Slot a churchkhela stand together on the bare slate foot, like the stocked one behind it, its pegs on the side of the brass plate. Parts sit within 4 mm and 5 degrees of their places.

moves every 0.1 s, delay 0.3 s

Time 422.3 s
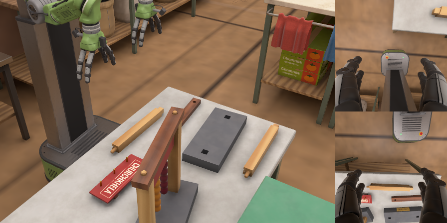C535 R435662547500600500551500586126t518426647i518574647m482574647r482426647e381624596 L478662617500600500449500414126t518574647i518426647m482426647r482574647e433616677

R499499501 L499499501
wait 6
B502502501
B506507502
B513514505
B521521508
B528528511
B533535513
B537541515
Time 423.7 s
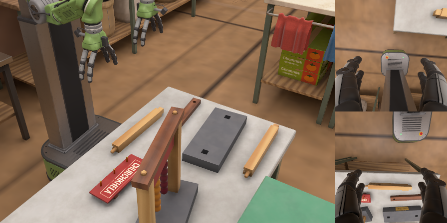C535 R440662548501600500550499587126t518426647i518574647m482574647r482426647e389624598 L482662619501600500450501414126t518574647i518426647m482426647r482574647e440616680

B541545516
L500500501 B545547517
B547549518
R500500500 B547551519
B547551518
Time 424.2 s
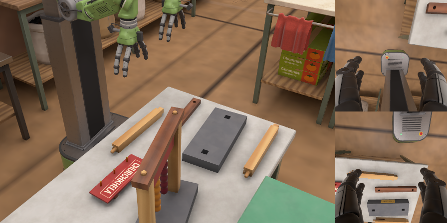C535 R473662560500600500545500589126t518426647i518574647m482574647r482426647e420624607 L512662633500600500454500411126t518574647i518426647m482426647r482574647e467616692

B546549518
B543546517
B539542516
B535537514
B530532512
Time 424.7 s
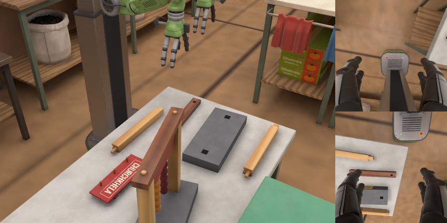C535 R515663577500600500539500592126t518426647i518574647m482574647r482426647e458624620 L548663652500600500460500408126t518574647i518426647m482426647r482574647e498616708

B525526509
B518519506
B510511504
B505504502
B510500501
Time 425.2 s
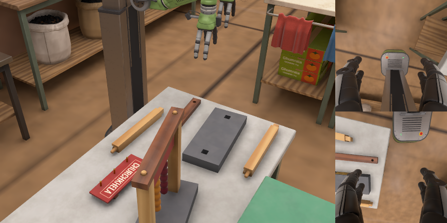C535 R539662589500600500535500594126t518426647i518574647m482574647r482426647e477624628 L570662666500600500464500407126t518574647i518426647m482426647r482574647e514616717

B521500502
B534500503
B544501503
B549502504
B549502504
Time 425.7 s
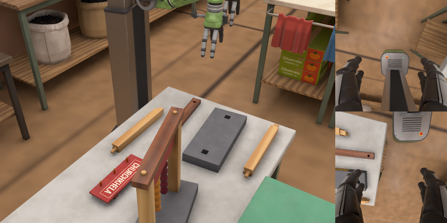C535 R545662590501600500534500594126t518426647i518574647m482574647r482426647e485624628 L575661667501600500465500406126t518574647i518426647m482426647r482574647e521616718

B545501504
B536501503
B523500502
hold
hold
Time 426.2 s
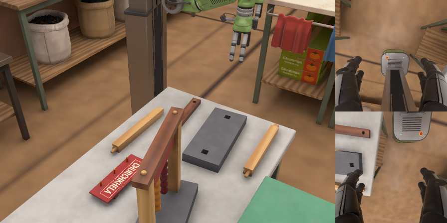C535 R575663582499600500533500594126t518426647i518574647m482574647r482426647e512624620 L603663660500600500467500406126t518574647i518426647m482426647r482574647e547616710

hold
hold
hold
hold
hold
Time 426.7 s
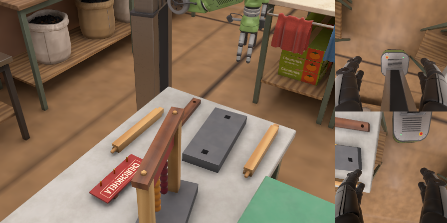C535 R576662581500600500533500595126t518426647i518574647m482574647r482426647e514624619 L605662659501600500467500406126t518574647i518426647m482426647r482574647e549616709

hold
hold
hold
hold
R500502500 L500502500
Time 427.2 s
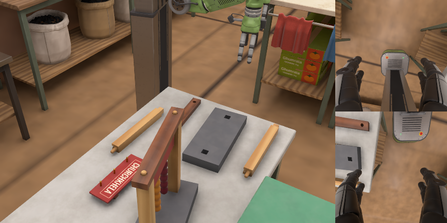C535 R578663581500600500533500595126t518426647i518574647m482574647r482426647e515624619 L606663658500600500467500406126t518574647i518426647m482426647r482574647e550616709

R500509500e500509500 L500509500e500509500
R500517501e500517500 L500517500e500517500
R499523501e500522500 L499523501e500522500
R499524501e500524500 L499524501e500523500
R499522501e500523500 L499522501e500523500
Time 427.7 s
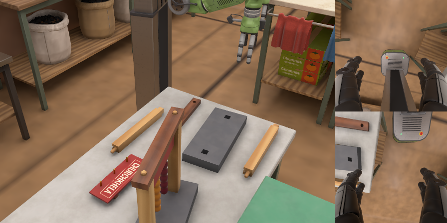C535 R577665581500600500533500595126t518426647i518574647m482574647r482426647e515628619 L605665659500600500467500406126t518574647i518426647m482426647r482574647e549620709

R499516500e501519500 L499516501e500520500
R499508500e501510500 L499508500e500511500
L499502500
hold
hold
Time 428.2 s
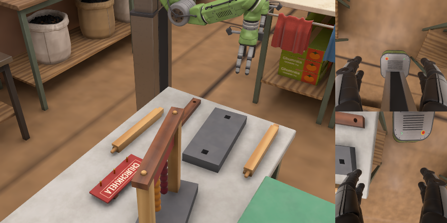C535 R577676581500600500533500595126t518426647i518574647m482574647r482426647e515638619 L606676659500600500467500406126t518574647i518426647m482426647r482574647e549630709

hold
R501499491499492501500t500502500i500499500m500499500r500501500
R502499480498484502500t500507500i500493500m500493500r500507500
R505500463497478502500t500512500i500488500m500488500r500512500
R507500449496474503500t500511500i500489500m500489500r500511500
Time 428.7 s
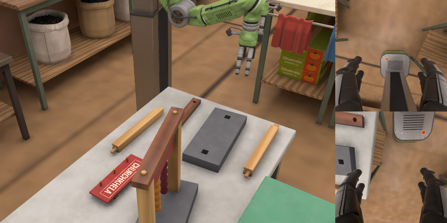C535 R578676580499600500528500596126t518427647i518574647m482574647r482426647e516637618 L605676659500600500467500406126t518574647i518426647m482426647r482574647e549630709

R508501441496473504500t500509499i500489499m500489499r500510499
R508502440496474504500t500506500i500489500m500489500r500511500
R507503440496475503500t500505500i500489500m500489500r500511500
R507504441496476503500t500505500i500488500m500488500r500512500
R507506442496476504500t500506500i500489500m500489500r500511500
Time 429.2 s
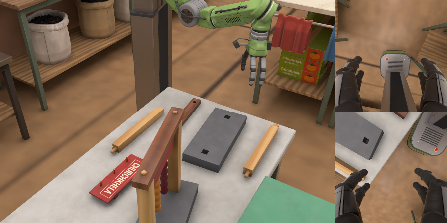C535 R581677553494600494483505598099t518442646i518557647m482557647r482443647e528633606 L606676659500600500467500406126t518574647i518426647m482426647r482574647e549630709

R508509442496476504500t500508500i500489500m500489500r500511500
R508513442497475505500t500508500i500488500m500488500r500512500
R507517444497475505500t500509500i500495500m500495500r500510500
R507525448497475505500t500509500i500495500m500495500r500505500
R506531455497476505500t500509500i500496500m500496500r500503500
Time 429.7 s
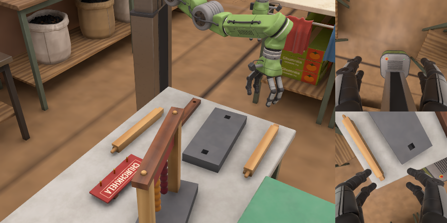C535 R584682522490599487442504581073t518451647i518541647m482541647r482459647e540629588 L605676659500600500467500406126t518574647i518426647m482426647r482574647e549630709

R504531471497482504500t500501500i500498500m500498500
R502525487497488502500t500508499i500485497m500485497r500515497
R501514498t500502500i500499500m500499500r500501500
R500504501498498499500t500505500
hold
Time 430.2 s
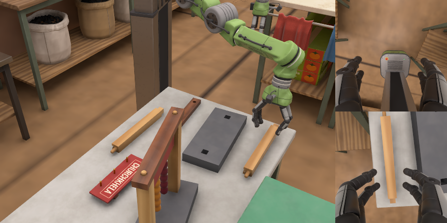C535 R586696502486597482418499557059t518460647i518535647m482535647r482465647e547625575 L606676658500600500467500406126t518574647i518426647m482426647r482574647e549630709

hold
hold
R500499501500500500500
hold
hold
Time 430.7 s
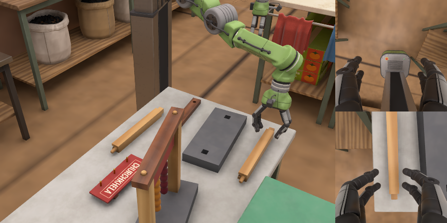C535 R586698501487597479416500554052t518466647i518534647m482534647r482466647e547627575 L605676658500600500467500406126t518574647i518426647m482426647r482574647e549630709

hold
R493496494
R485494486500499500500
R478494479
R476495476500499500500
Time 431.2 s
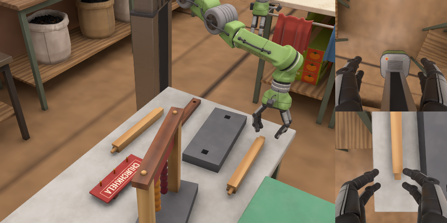C535 R586698501487597480416500554052t518466647i518534647m482534647r482466647e548627575 L605676658500600500467500406126t518574647i518426647m482426647r482574647e549630709

R480500480500499500500
R487505488
R494504496 L500500502
R498500500
hold
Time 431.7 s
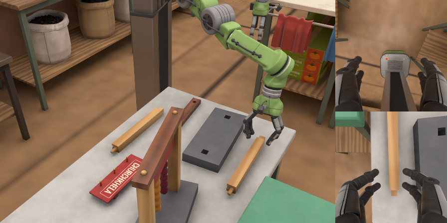C535 R575698490487597480415500552052t518466647i518534647m482534647r482466647e544624568 L605676658500600500467500406126t518574647i518426647m482426647r482574647e549630709

hold
hold
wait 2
R499498502
hold
hold
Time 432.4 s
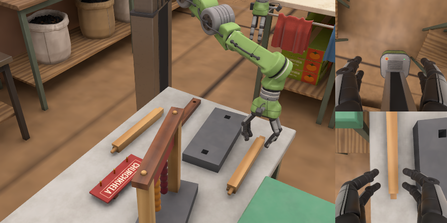C535 R575698490487597480415500552052t518466647i518534647m482534647r482466647e544624568 L605676659500600500467500406126t518574647i518426647m482426647r482574647e549630709

hold
R494497495
R490496490
R489498489
R490501491
R494501496
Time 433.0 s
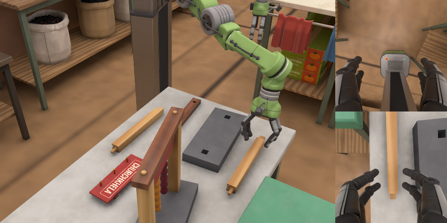C535 R574698489487597480415500552052t518466647i518534647m482534647r482466647e543624568 L606676659500600500467500406126t518574647i518426647m482426647r482574647e549630709

hold
hold
hold
R500509501499500500500t500505500i500495500m500495500r500505500
R499519500
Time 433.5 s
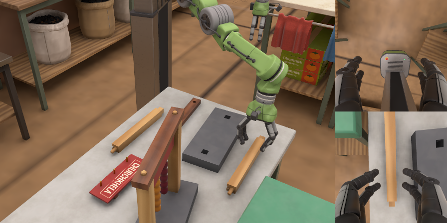C535 R570698485487597480415500552052t518466647i518534647m482534647r482466647e542623565 L605676659500600500467500406126t518574647i518426647m482426647r482574647e549630709

R499524500t500505500i500495500m500495500r500505500
R500522500t500505500i500495500m500495500r500505500
R500517501t500505500i500494500m500494500r500506500
R499509501t500505500
R499503502t500505500i500494500m500494500r500506500
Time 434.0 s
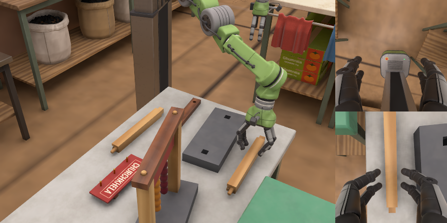C535 R570706485487597479415500552043t518471647i518529647m482529647r482471647e543623563 L605676659500600500467500406126t518574647i518426647m482426647r482574647e549630709

R499501502t500505500i500494500m500494500r500506500
Rt500505500i500494500m500494500r500506500
Rt500505500i500499500m500499500r500506500
Rt500506498i500490497m500490497r500510497
Rt500518492i500472487m500472487r500527487
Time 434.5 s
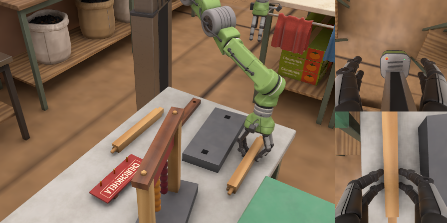C535 R570711485487597479415500552029t518478647i518523647m482523647r482478647e544623562 L605676659500600500467500406126t518574647i518426647m482426647r482574647e549630709

Rt500528485i500457475m500457475r500540476
Rt500530483i500455472m500455472r500543472
Ri500456473m500456473r500542474
Rt500529484
hold
R499497501
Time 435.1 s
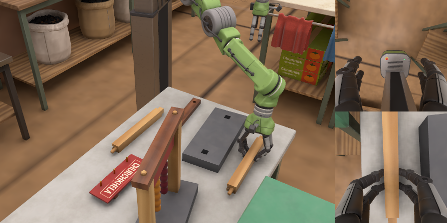C535 R571711485487597479415500552023t518481646i518521646m482521646r482481646e544623562 L606676658500600500467500406126t518574647i518426647m482426647r482574647e549630709

hold
hold
hold
R500489502 L500500501501501497500t500494500i500506500m500506500r500494500
R499479502 L501500502502501494500t500489500i500511500m500511500r500489500
R498465502 L506501505503502490500t500488500i500512500m500512500r500488500
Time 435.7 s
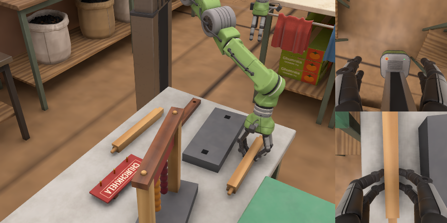C535 R570711485487597479415500552023t518482645i518521646m482521646r482482646e544623562 L606676659500600500467500406126t518574647i518426647m482426647r482574647e549630709

R496455503 L512503507504504487500t500491500i500511500m500511500r500489500
R493449504 L519504509505505485500t500493500i500511500m500511500r500489500
R490448505 L525503511505504485500t500495500i500511500m500511500r500489500
R488447504500500501500 L531503512505505485500t500495500i500511500m500511500r500489500
R487447505 L535503513505505484500t500494500i500511500m500511500r500489500
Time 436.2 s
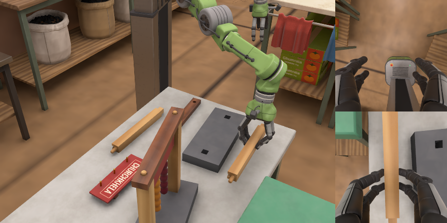C535 R569692485488597479415501552023t518482645i518521646m482521646r482482646e540623567 L611678661519598506463513408101t518559647i518442647m482442647r482558647e547633711

R486448506 L536501514504505484500t500493500i500511500m500511500r500489500
R485448506 L535499514504505485500t500492500i500511500m500511500r500489500
R483449506 L528499511503504488500t500491500i500511500m500511500r500489500
R483451506 L520499508502503492500t500491500i500505500m500505500r500495500
R486460505 L511498504501502495500t500491500i500505500m500505500r500495500
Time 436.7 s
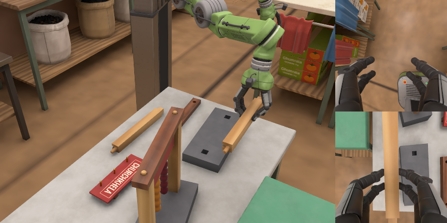C535 R562665488488597478414501552023t518482645i518521646m482521646r482482646e536617570 L630678667545589511461531413076t518550647i518458647m482458647r482542647e546637712

R490472504 L503499502t500491500
R494486503 Lt500497500i500508499m500508499r500492499
R498494502 Lt500487498i500522495m500522495r500478495
Lt500498500i500501500m500501500r500499500
Lt500498500i500494501m500494501r500506501
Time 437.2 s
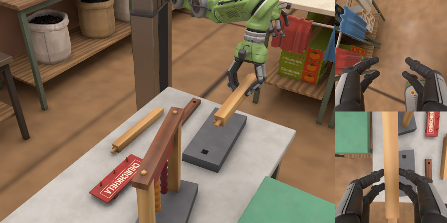C535 R556648490487597478415501552023t518482645i518521646m482521646r482482646e534609571 L636678668552585511461535415055t518537647i518466647m482466647r482534647e546638712

Li500488502m500488502r500512502
hold
L499499503
R499499502
hold
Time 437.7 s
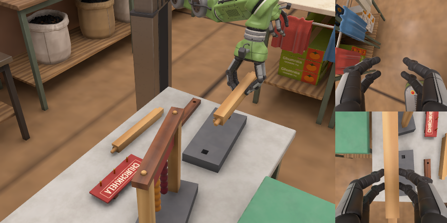C535 R556648490487597479415500552023t518482645i518521646m482521646r482482646e534609571 L636678668552585511461535415050t518533647i518467647m482467647r482533647e546638712

hold
hold
B497500500
B487500498
L498499502 B473500496
B460500495
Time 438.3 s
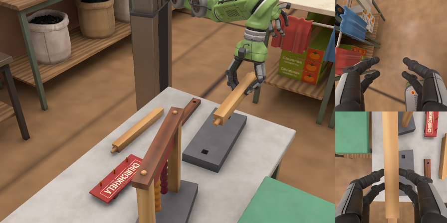C535 R556648490487597479415500552023t518482645i518521646m482521646r482482646e534609571 L636678669552585511461535415051t518533647i518466647m482466647r482534647e546638712

B449499493
B441499492
B438499492
B439500492
B443500492
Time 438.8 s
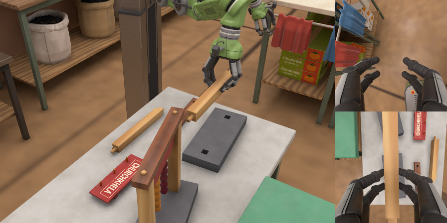C535 R531648496487597479416500554023t518482645i518521646m482521646r482482646e510609578 L614678673553584510459535416051t518533647i518466647m482466647r482534647e525638719

B451500493
R502499501 B462500495
B475500496
B488499498
B498496499
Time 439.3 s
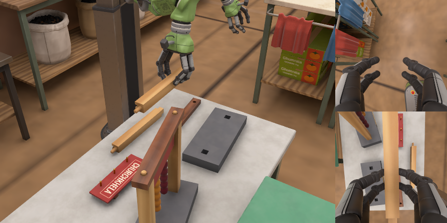C535 R501648505486597479417500556023t518482645i518521646m482521646r482482646e486609585 L589678680553584509457535417051t518533647i518466647m482466647r482534647e504638726

B501491498
B501484496
B500476494
B500469492
B500463490
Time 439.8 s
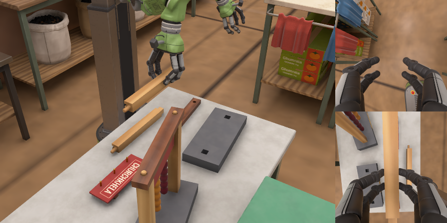C535 R496648503485597479418500557023t518482645i518521646m482521646r482482646e477609584 L585679677552585508456535417051t518533647i518466647m482466647r482534647e497638725

B500458488
B500453487
B501448486
B501445485
B500442484
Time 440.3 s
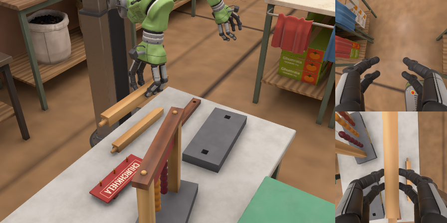C535 R481648485485597480420500560023t518482645i518521646m482521646r482482646e468609570 L577678656553584506453535419051t518533647i518466647m482466647r482534647e492638710

B500440484
B500438484
B500438483
Rt500528486 B500439483
B500441484
